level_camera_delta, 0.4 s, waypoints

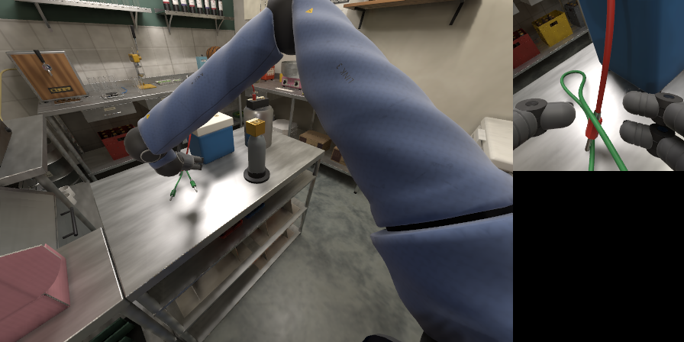R -321 414 635, -24 49 84, 95 31 9, 41, tips 0 -33 159, 15 31 160, -15 31 160. Base. Camera 1342, 0 60 80, 100 0 0

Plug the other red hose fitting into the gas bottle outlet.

R496507506498514503501t500499500i500500500m500500500 B500500500
